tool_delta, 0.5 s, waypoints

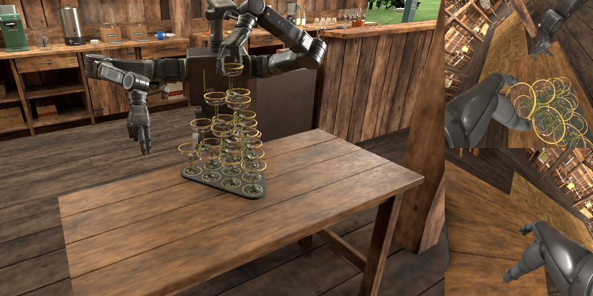R -280 485 1052, 0 100 0, 19 0 -98, 96, tips 15 -12 123, 24 106 124, 7 106 126, -10 40 66, -22 39 60. L 25 247 1175, 1 100 -1, 66 0 75, 90, tips 15 4 124, 25 -102 125, 6 -100 126, -10 -42 57, -22 -41 51. Base. Camera 1423, -1 43 90, 100 2 0

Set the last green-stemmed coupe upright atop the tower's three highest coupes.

R500500500i500500500m500500500r500500500l501500500 L497508465500500500506t500508499i499496499m500493500r500502508l501502506 B500500500
